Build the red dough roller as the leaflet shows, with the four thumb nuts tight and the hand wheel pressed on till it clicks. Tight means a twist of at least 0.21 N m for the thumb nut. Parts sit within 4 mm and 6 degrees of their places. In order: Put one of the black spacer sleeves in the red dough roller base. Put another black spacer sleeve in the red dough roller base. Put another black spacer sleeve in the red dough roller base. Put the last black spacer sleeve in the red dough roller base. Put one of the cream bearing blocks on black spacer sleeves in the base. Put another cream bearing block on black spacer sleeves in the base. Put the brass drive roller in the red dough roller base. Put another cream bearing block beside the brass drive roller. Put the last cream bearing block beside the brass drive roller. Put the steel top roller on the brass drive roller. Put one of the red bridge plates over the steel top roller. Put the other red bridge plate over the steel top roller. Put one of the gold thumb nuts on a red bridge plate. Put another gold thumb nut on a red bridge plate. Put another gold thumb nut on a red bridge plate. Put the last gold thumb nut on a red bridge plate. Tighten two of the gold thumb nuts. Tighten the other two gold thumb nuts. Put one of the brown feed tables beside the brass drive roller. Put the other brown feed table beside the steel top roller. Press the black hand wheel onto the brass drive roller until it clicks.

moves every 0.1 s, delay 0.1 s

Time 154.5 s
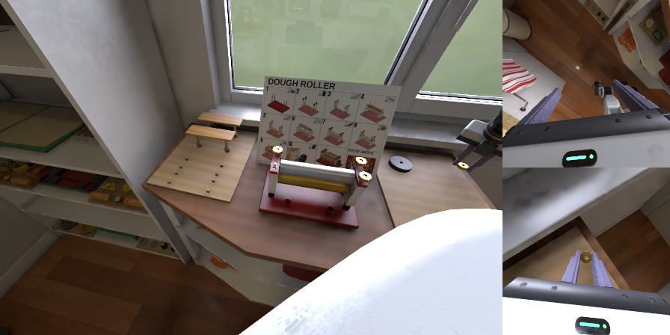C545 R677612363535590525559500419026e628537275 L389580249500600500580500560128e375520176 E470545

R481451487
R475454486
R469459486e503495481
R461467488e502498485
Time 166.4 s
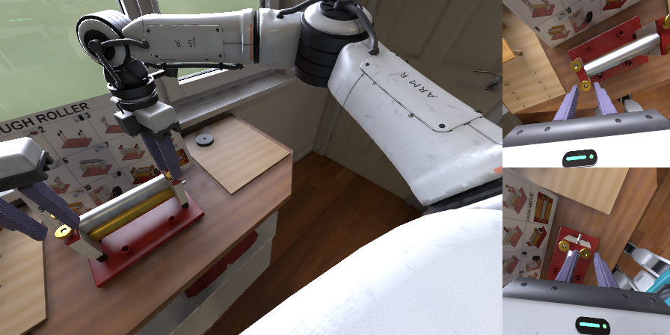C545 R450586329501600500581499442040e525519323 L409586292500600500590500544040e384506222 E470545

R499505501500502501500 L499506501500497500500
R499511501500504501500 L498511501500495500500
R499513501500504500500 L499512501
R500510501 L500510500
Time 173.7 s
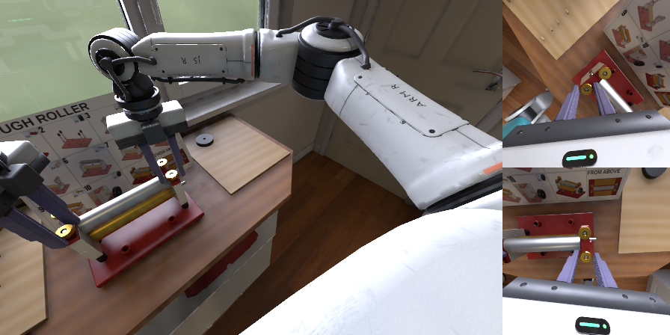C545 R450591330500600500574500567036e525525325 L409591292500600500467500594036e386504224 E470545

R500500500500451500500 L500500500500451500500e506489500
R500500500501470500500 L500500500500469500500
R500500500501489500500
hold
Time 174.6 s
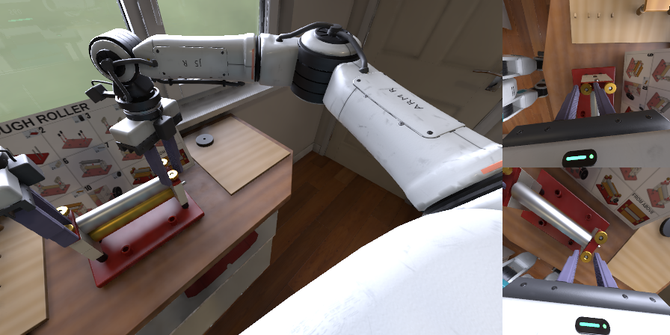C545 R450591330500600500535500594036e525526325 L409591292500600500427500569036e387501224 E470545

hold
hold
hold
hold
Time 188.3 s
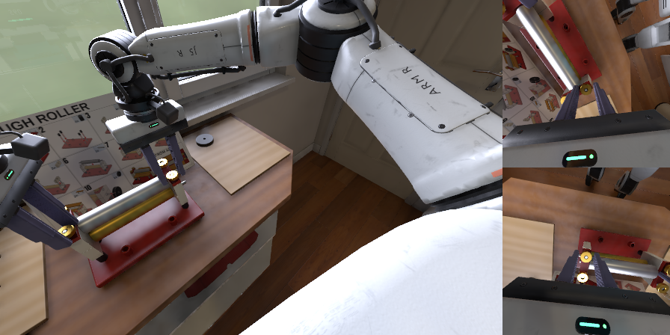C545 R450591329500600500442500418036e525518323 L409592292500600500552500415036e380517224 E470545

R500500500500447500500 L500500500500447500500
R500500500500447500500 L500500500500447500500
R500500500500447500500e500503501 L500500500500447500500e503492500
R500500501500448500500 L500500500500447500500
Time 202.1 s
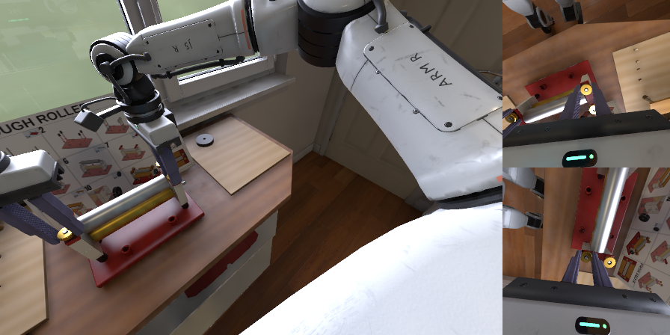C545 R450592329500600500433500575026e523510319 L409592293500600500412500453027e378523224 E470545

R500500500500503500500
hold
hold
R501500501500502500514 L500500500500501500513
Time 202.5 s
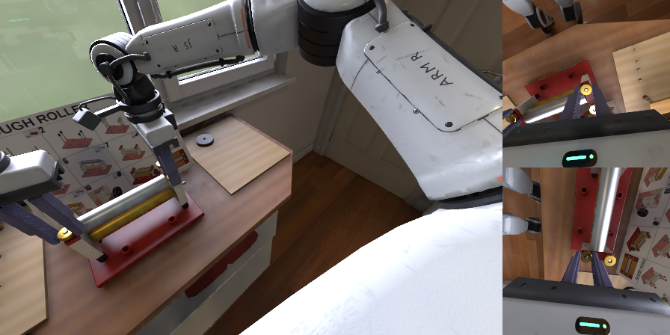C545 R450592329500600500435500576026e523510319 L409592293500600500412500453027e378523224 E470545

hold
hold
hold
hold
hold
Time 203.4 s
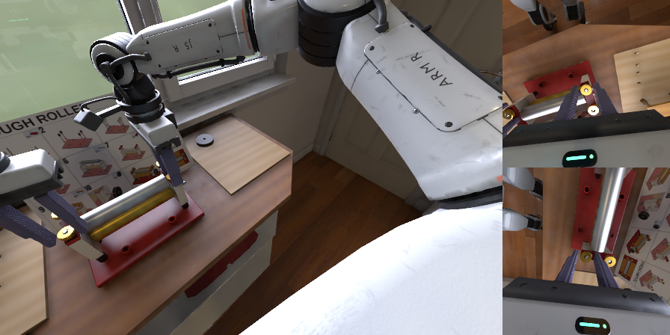C545 R450592329500600500420500560040e523512320 L409592293500600500425500434040e379522224 E470545

R500500500500447500500 L500500500500447500500
R500500500500447500500 L500500500500447500500e502494500
R500500500500447500500 L500500500500447500500
R500500500500447500500 L500500500500447500500
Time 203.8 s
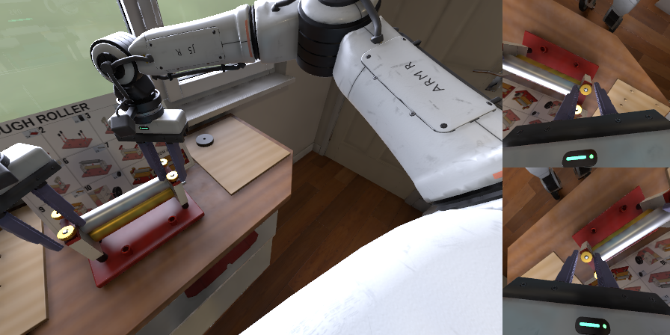C545 R450592330500600500401500484040e524516322 L409592292500600500495500400040e379519224 E470545

R499500500500447500500e501504502 L500500500500447500500e502493500
R500501500500447500500 L500500500500447500500
R500500500500447500500 L501500500500447500500
R500500500500447500500 L500500500500447500500e503492500
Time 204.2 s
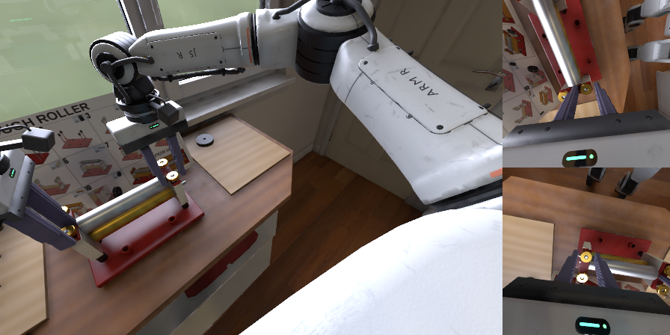C545 R450592330500600500444500417040e524518323 L409592292500600500569500428040e380518224 E470545

R500500500500447500500 L500500500500447500500
R501500500500447500500 L500500500500447500500
R500500500500447500500 L500500500500447500500e502494500
R500501500500447500500 L500500500500447500500
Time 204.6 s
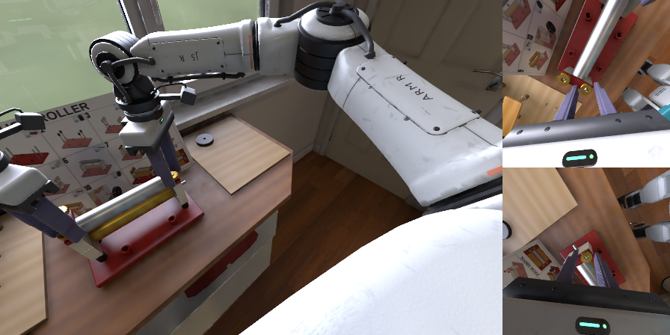C545 R450592330500600500521500402040e525521324 L409592292500600500600500500040e381514224 E470545

R500498500500451500500 L500498500500451500500e503492500
R498487502500470500500 L498488502500469499500
R495478505 L495478506500489499500
R486482513500501500500 L487482514500496500500
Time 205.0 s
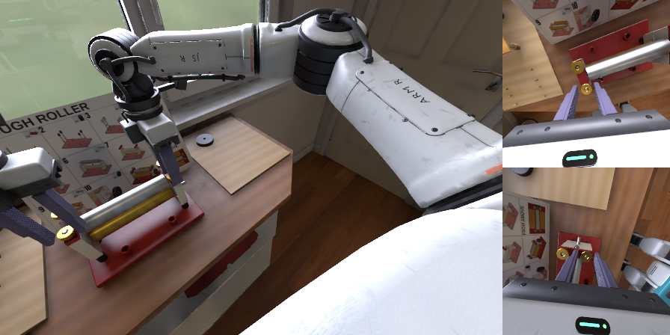C545 R449588330500600500570500429040e524521323 L408589293500600500584500555040e382511223 E470545

R479492521500504500500 L480492522500497500500
R480501522500504500500 L480500522500497500500
R486503517 L485503516
R493501509 L493502508e504499507
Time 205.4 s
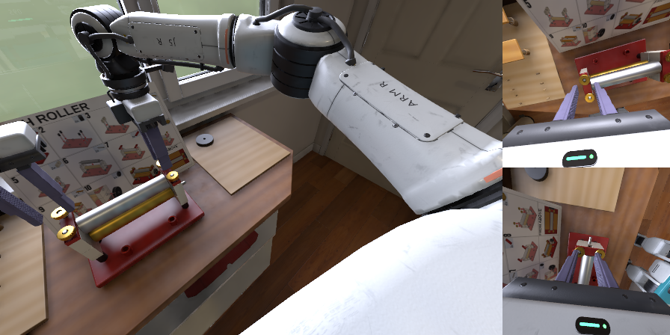C545 R442585338500600499567499426040e513522318 L401585301501600500581500559040e384512229 E470545

hold
hold
R500500500500501500500 L499500500
hold
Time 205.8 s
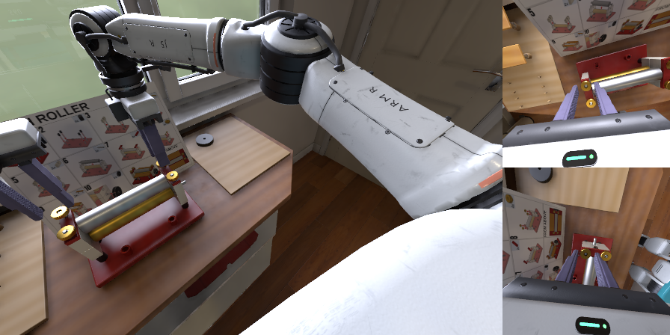C545 R441585340500600500567500426040e512522318 L400586303500600500581500559040e385511229 E470545

hold
R499507500500502500500 L501506500500497500500
R499513501500504500500 L501512500500496500500
R499513501 L500513500
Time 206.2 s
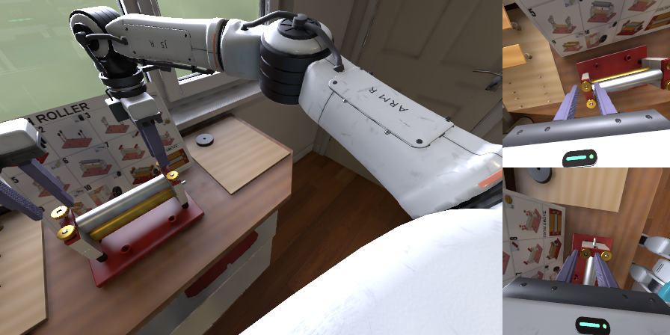C545 R440587340500600500565500424040e512524318 L400587303500600500579500561040e384512230 E470545

R500509500 L500509500500499500500
R500505499 L500505500
R500502500
hold
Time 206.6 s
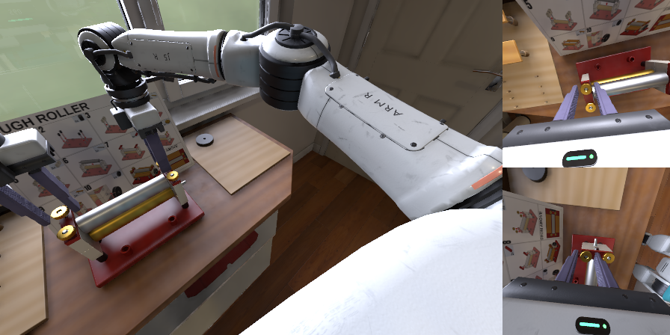C545 R440591340500600500564500423040e512525318 L400591303500600500579500562040e384514230 E470545

hold
R500500500500500500460 L500500500500500500460
hold
hold
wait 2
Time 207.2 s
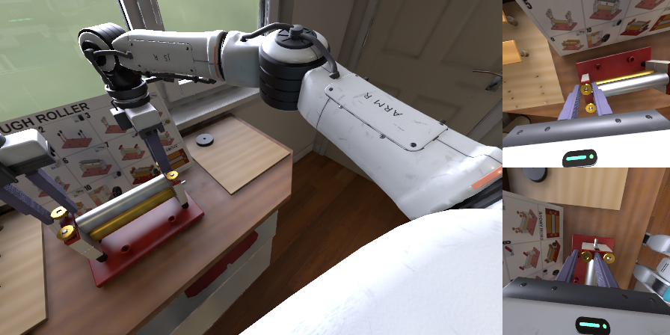C545 R440591340500600500564500423034e512525318 L400591303500600500579500562026e384514230 E470545

hold
R500500500500503500500 L500500500500503500500
R500500500500521500500 L500500500500521500500
R500500500500540500500 L500500500500540500500e499504501
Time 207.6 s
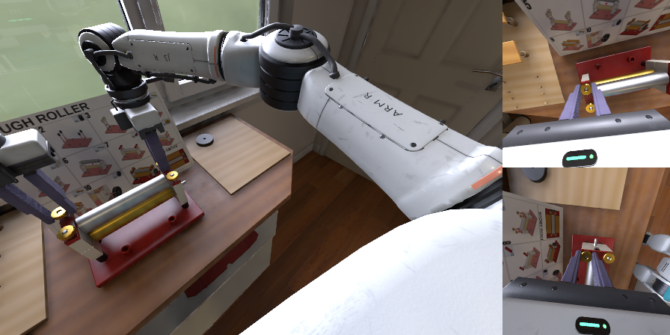C545 R440591340500600500559500419027e512525318 L400591303500600500582500557026e384514230 E470545

R500500500500548500500e501495499 L500500500500548500500
R500500500500549500500 L500500500500549500500
R500500500500550500500 L500500500500549500500
R500500500500550500500 L500500500500550500500e499505502
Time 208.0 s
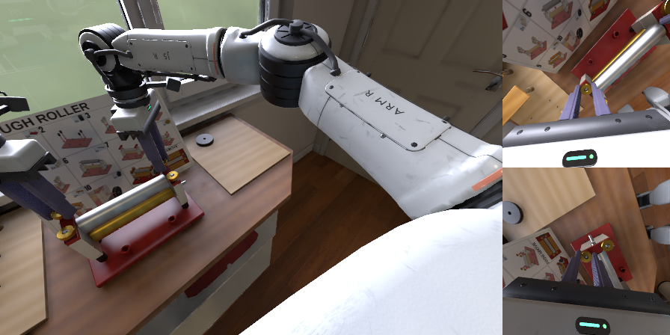C545 R440591340500600500491500400027e512523318 L400591303500600500599500489026e383517230 E470545

R500500500500549500500 L500500500500550500500
R500500500500549500500 L500500500500550500500
R500500499500550500500 L500500500500550500500e499504500
R500500499500550500500 L500500500500549500500
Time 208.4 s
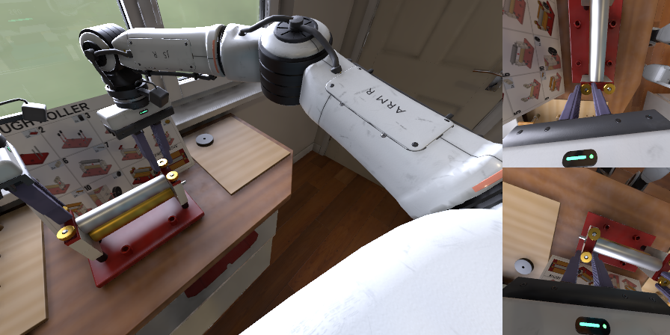C545 R440591340500600500425500434027e512522318 L400591303500600500564500423026e382519230 E470545

R500500499500550500500 L500500500500549500500
R500500499500549500500 L500500500500550500500e499503500
R500500499500549500500 L500500500500550500500
R500500499500550500500 L501500500500549500500
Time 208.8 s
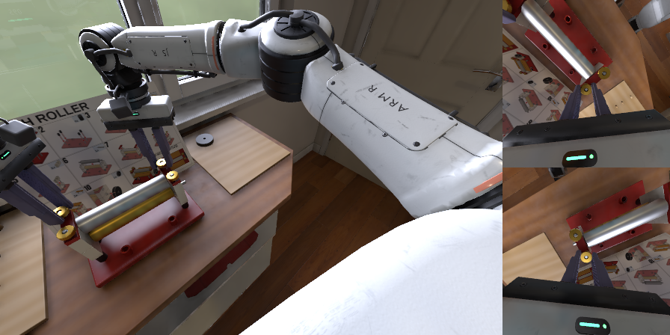C545 R440591340500600500400500494027e512521317 L400591303500600500504500400026e382520230 E470545

R499500499500550500500e498493497 L500500500500549500500e500504500
R499500499500549500500 L500500500500550499500
R499500499500549500500 L500500500500550499500
R499500499500550500500 L500500500500550500500e499503499
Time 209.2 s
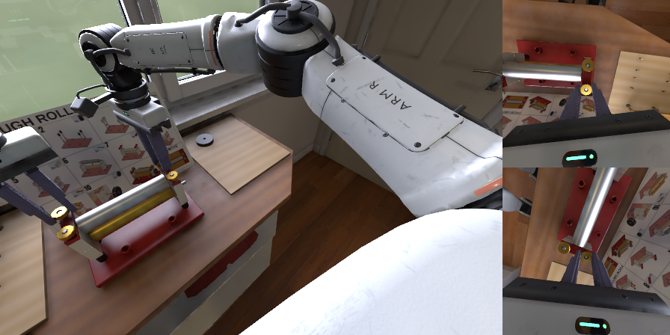C545 R440591340500600500429500571027e511518316 L399591303500600500427500431026e381523230 E470545

R499500499500550500500 L500500500500550500500
R499500499500546500500 L500500500500546500500
R499500500500528501500 L500500500500528500500
R499500500500510501500 L500500500500510500500
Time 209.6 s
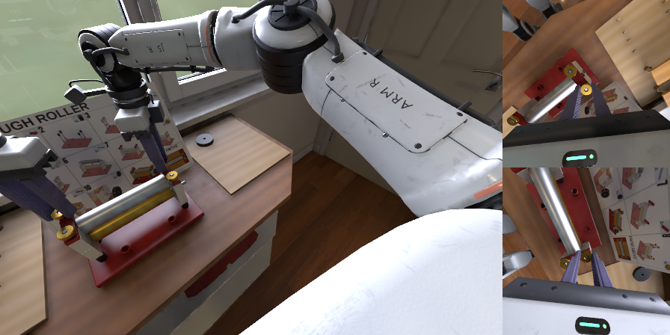C545 R440591340500600500491500600027e511517316 L400591303500600500400500494026e381525230 E470545

hold
R499500500500500500500
hold
hold
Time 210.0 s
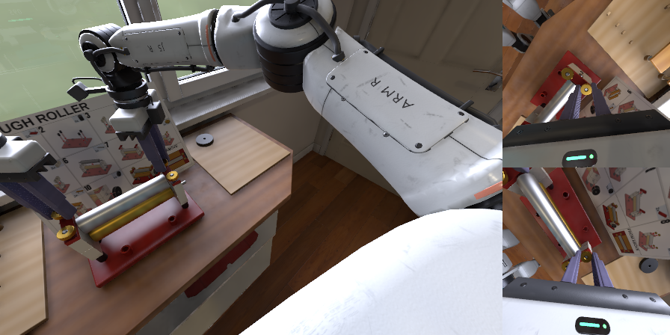C545 R440591340500600500495500600027e511517316 L400591303500600500400500498026e381525230 E470545

R499500500500500500510 L500500500500500500510
R499500500500499500509
hold
hold
R500500500500497500500 L500500500500496500500e501495500
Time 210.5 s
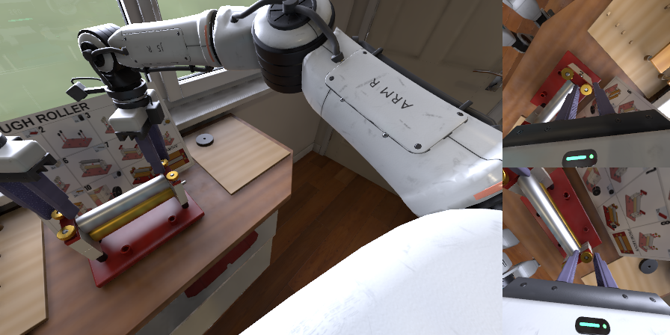C545 R440591340500600500494500600037e511517315 L400591303500600500400500498036e381525230 E470545

R500500500500478500500 L500500500500477500500
R501500500500457500500 L500500500500457500500
R501500501500449500500 L500500500500449500500e501496500
R500500501500447500500 L500500500500448500500
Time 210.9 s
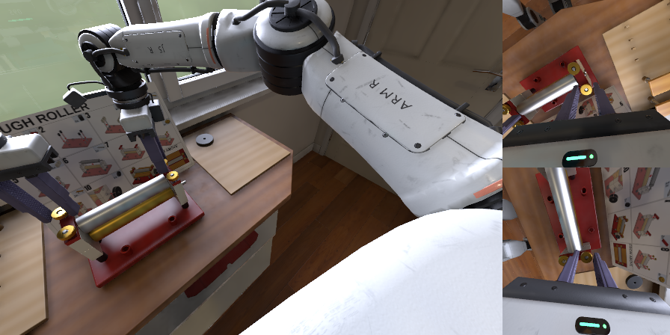C545 R440591340500600500453500588036e511518316 L400591303500600500411500455036e381524230 E470545

R500500500500447500500 L500500499500447500500
R500500500500447500500 L500500499500447500500e501495500
R500500500500447500500 L500500500500447500500
R500500500500447500500 L500500501500447500500
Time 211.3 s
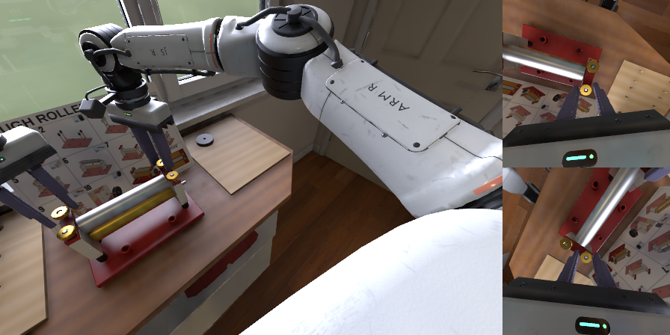C545 R440591340500600500402500517036e512521317 L400591303500600500480500402036e382521230 E470545

R500500500500447500500 L500500500500447500500e502494501
R499500500500447500500 L500500500500447500500
R500500500500447500500 L500500500500447500500
R500500500500447500500 L500500500500447500500e502494501
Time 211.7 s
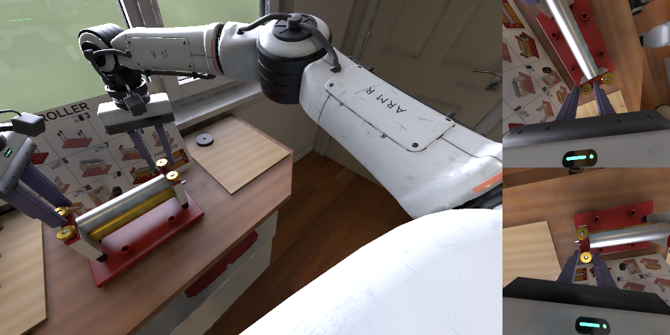C545 R440591340500600500419500441036e512523318 L400591303500600500557500418036e382520230 E470545

R500500500500447500500 L500500500500447500500
R500500500500447501500 L501500500500447500500e503493501
R500500500500447501500 L500500500500447500500
R500500500500447500500 L500499500500447500500
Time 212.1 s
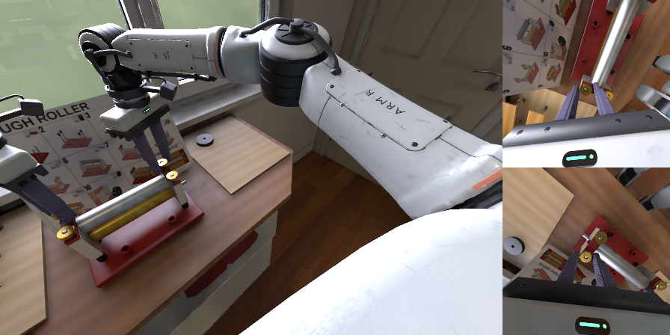C545 R440591340500600500477500403036e512523318 L400591303500600500597500475036e383517230 E470545

R500500500500447500500 L500500500500447500500e502493500
R500500500500447500500 L500500500500447500500
R500500500500448500500 L500500500500447500500e503493500
R500501500500448500500 L500500499500447499500
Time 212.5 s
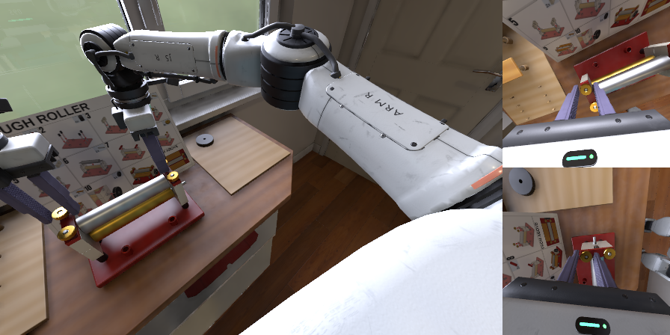C545 R440591340500600500555500416036e513525319 L400591303500600500585500552036e384515230 E470545

R500500500501447500500 L500499500500447500500e503493500
R500500500501447500500 L500500500500447500500
R500500500500447500500 L500500500500447500500e504491501
R500500500500447499500 L499501500500447500500
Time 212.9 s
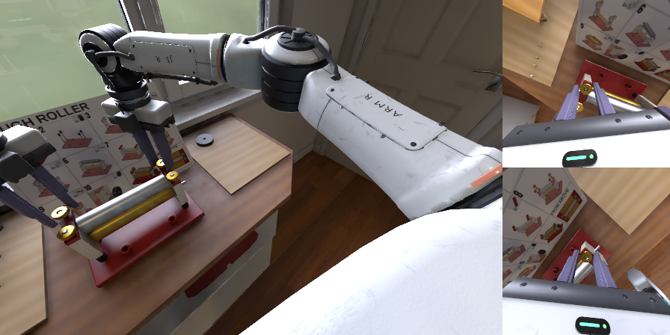C545 R440591340499600500598501481036e513526319 L400591303500600500521500598036e385512230 E470545

R500500500500447499500 L500500500500447500500
R500500499500447500500 L500500500500448500500e505491500
R500500500500447500500 L500500500500448500500
R500500501500451500500 L501499500500451500500
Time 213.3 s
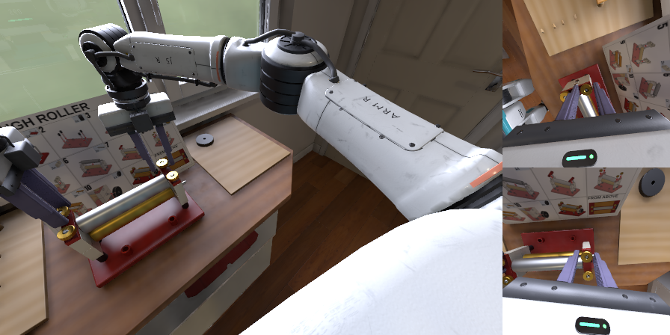C545 R440591340500600500575500566036e513527319 L400591303500600499436500577036e387507231 E470545

R500500500500469500500 L500500500500469500500
hold
R500500500
L500500500500500500500
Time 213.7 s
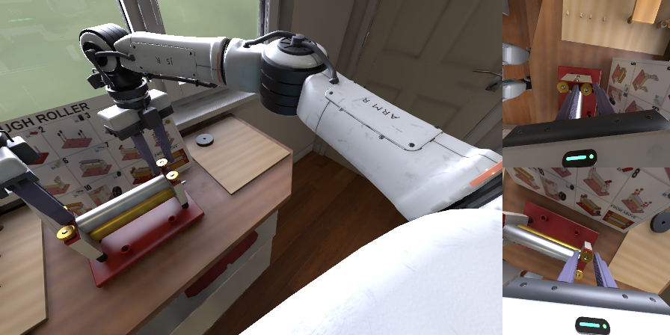C545 R440591340500600500554500584036e513528319 L400591303500600499418501557036e388507231 E470545

hold
R500500500500500500464 L500500500500500500464
hold
hold
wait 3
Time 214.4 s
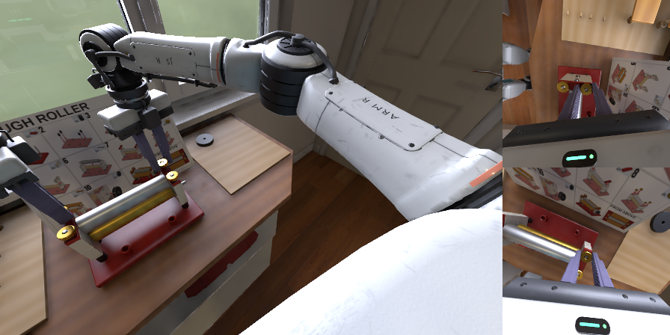C545 R440591340500600500554500584027e513528319 L400591303500600499417501556026e388507231 E470545

R500500500500504500500 L500500500500504500500
R500500500500522500500 L500500500500522500500e499501499
R500500500500542500500 L500500500500542500500
R500500500500551500500e500494499 L500500500500551500500e495508498
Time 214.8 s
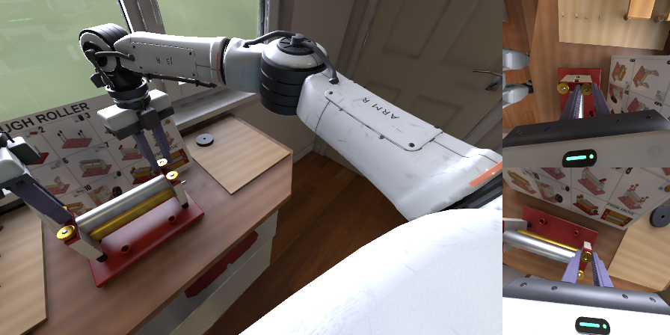C545 R440591340500600500566500575027e513528319 L400591303500600499426500568026e388507231 E470545

R500500500500553500500 L500500500500553500500
R500500500500553500500 L500500500500553500500e496507498
R500500500500553500500 L500500500500553499500
R500500500500553500500 L500500500500553500500e496507499
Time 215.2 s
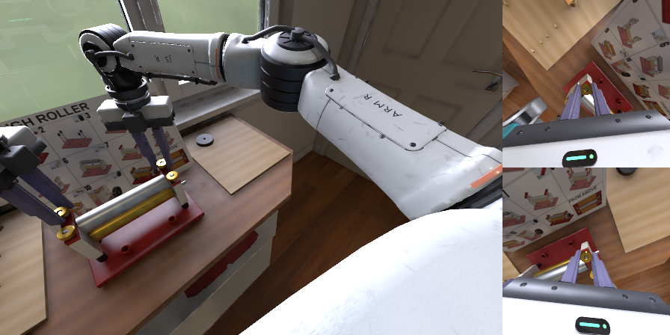C545 R440591340500600500600500506027e513526319 L400591303500600500497500600026e386510230 E470545

R500500500500553500500 L500500500500553500500
R500500500500553500500 L500500500500553500500e497506499
R500500500500553500500 L500500500500553499500
R499500500500553500500 L500500500500553500500e498506500
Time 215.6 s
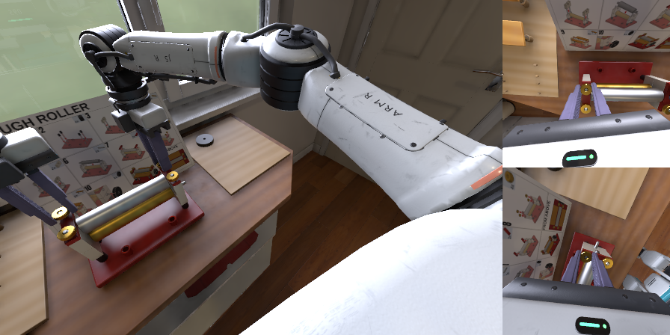C545 R440591340500600500566500425027e512525318 L400591303500600500577500564026e384515230 E470545

R499500500500553500500 L500500500500553500500
R499500500500553501500 L500500500500553500500
R500500500500553501500 L500500500500553500500e498505500
R500500500500553500500 L500500500500553500500
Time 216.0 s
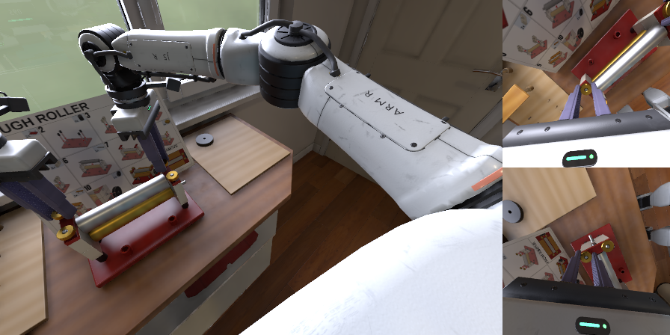C545 R440591340500600500502500400027e512524318 L400591303500600500600500499026e383517230 E470545

R499500500500553500500 L500500500500553500500e499504501
R499500500500553500500 L500500500500553500500
R499500500500553500500 L500500500500553500500
R500500500500553500500 L500500500500553500500e499504501
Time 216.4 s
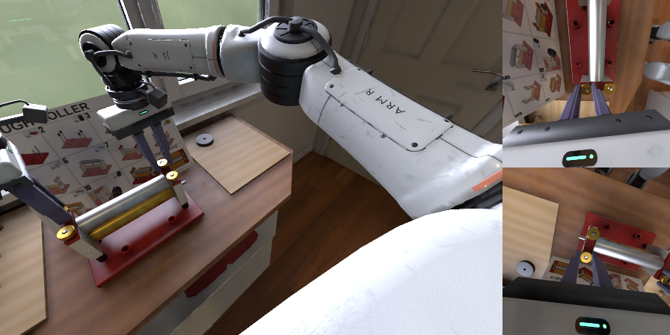C545 R440591340500600500429500430027e512523318 L399591303500600500568500427026e382519230 E470545

R500500500500553500500 L500500500500553500500
R500500500500553500500 L500500500500553500500
R499500500500553500500e500493498 L500500500500553500500e501504501
R499500500500553500500 L500500500500553500500
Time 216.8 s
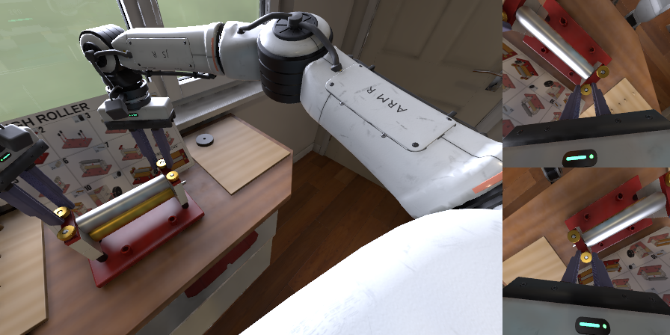C545 R440591340500600500400500503027e512522317 L400591303500600500495500400026e381522230 E470545

R499500500500553500500 L500500500500553500500
R500500500500553500500 L500500500499553500500e500503501
R500500500500553500500 L500500500500553500500
R500500500500553500500 L500500500500553500500e500502501
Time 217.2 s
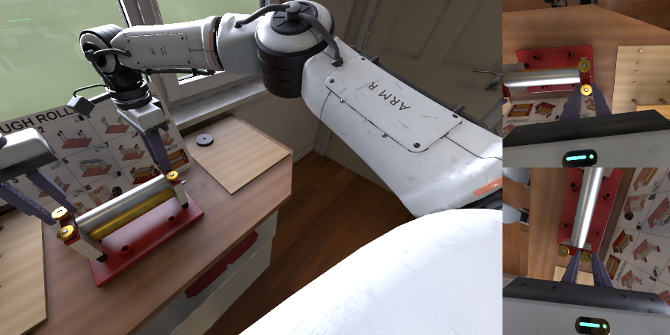C545 R440591340500600500441500581027e512519316 L400591303500600500418500443026e381524230 E470545

R499500500500550500500 L500500500500550500500
R500500500500531500500 L500500500500531500500
L500500500500511500500
R500500500500501500500
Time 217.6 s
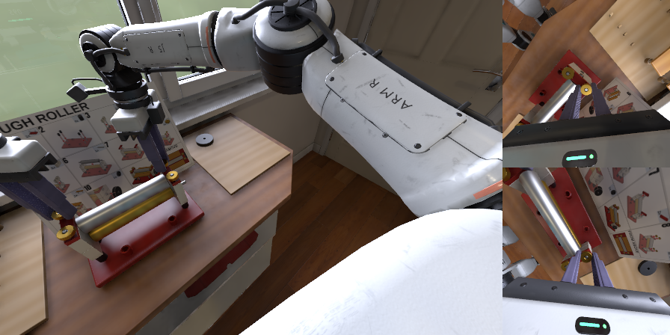C545 R440591340500600500493500600027e511518316 L400591303500600500400500496026e381525230 E470545

hold
R500500500500500500510 L500500500500499500510
R500500500500500500509
L500500500500500500500
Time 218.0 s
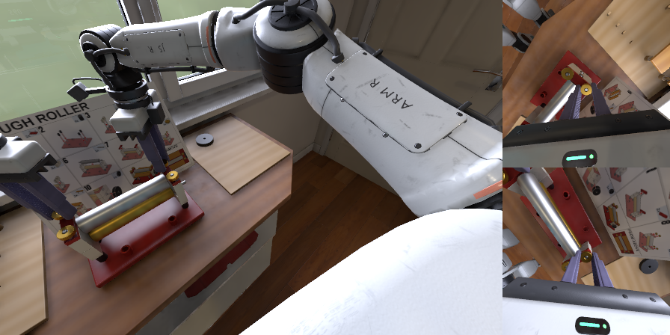C545 R440591340500600500494500600027e511518316 L400591303500600500400500497026e381525230 E470545

hold
hold
R500500500
R500500500500497500500 L500500500500496500500
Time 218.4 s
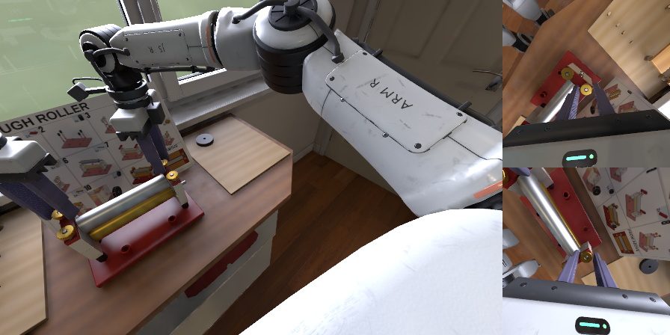C545 R440591340500600500494500600036e511518316 L400591303500600500400500497036e381525230 E470545

R500500500500478500500 L500500500500478500500
R500500500500457500500 L500500500500458500500e501495500
R500500500500449500500 L500500500500449500500
R500500500500447500500 L500500500500447500500
